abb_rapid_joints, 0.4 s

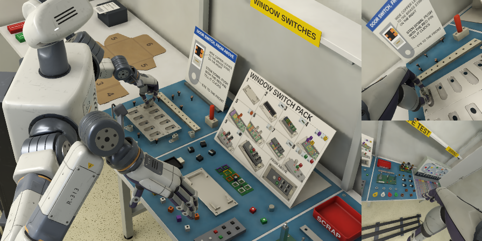R joints 15 88 39 124 98 -105 34, 349 -395 546, 0 0 -100, 100 0 0, 96, tips 15 -12 123, 21 106 124, 4 106 125, -13 107 122, -28 104 102. L joints -52 29 43 105 39 -39 19, 217 621 45, 4 3 -100, -77 -64 -5, 7, tips 15 -32 125, 15 -63 125, 7 -44 67, -10 -41 60, -21 -40 54. Torso joints 829. Base. Camera 423 -1174 1392, -4 78 -63, 100 5 0
T_ROB_R: MoveAbsJ [15.3,87.6,39.0,124.1,98.0,-105.4,34.0], vmax, fine, tool0;
T_ROB_R: g_MoveTo 96.0;
T_ROB_R: Set_thumb [14.9,-12.0,123.1];
T_ROB_R: Set_index [21.1,105.6,124.2];
T_ROB_R: Set_middle [3.9,106.3,125.3];
T_ROB_R: Set_ring [-12.5,106.7,121.6];
T_ROB_R: Set_little [-28.1,104.4,102.2];
T_ROB_L: MoveAbsJ [-51.8,29.2,43.1,104.7,38.9,-38.5,18.9], vmax, fine, tool0;
T_ROB_L: g_MoveTo 6.9;
T_ROB_L: Set_thumb [14.9,-31.7,124.5];
T_ROB_L: Set_index [15.4,-63.3,125.4];
T_ROB_L: Set_middle [6.5,-43.7,67.1];
T_ROB_L: Set_ring [-9.6,-41.3,59.6];
T_ROB_L: Set_little [-21.4,-40.0,54.2];
Set_torso [829.3];
Set_base [0.0,0.0,0.0];

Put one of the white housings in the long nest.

T_ROB_L: MoveAbsJ [-50.9,28.6,41.7,103.1,38.7,-36.5,18.1], vmax, fine, tool0;
T_ROB_L: g_MoveTo 0.0;
T_ROB_L: Set_thumb [15.0,-39.4,122.7];
T_ROB_L: Set_index [16.3,-55.9,123.5];
T_ROB_L: Set_middle [6.4,-43.7,67.4];
T_ROB_L: Set_ring [-9.6,-41.4,59.5];
T_ROB_L: Set_little [-21.2,-40.0,54.3];
Set_base [-0.1,0.1,0.0];
